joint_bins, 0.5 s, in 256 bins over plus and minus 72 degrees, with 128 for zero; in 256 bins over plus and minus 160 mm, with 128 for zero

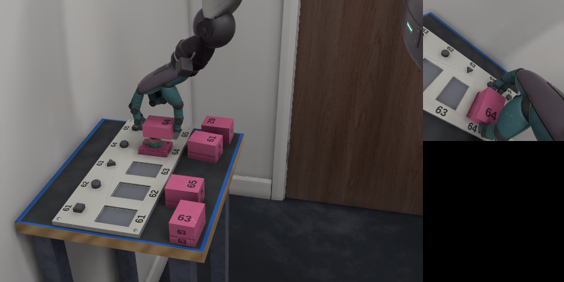R joints 20 70 11 98 -3 -23 -17, 576 -59 69, 0 0 -100, 100 0 0, 56, tips 15 10 124, 24 80 125, 6 81 125, -10 40 58, -21 40 53. Torso joints 889. Base. Camera 260 761 572, 21 -82 -53, -97 -24 -1

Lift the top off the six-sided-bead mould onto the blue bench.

126 130 128 151 132 103 125 109 128 128 128 128 128 128 128 128 128 127 129 126 128 128 128 127 128 128 128
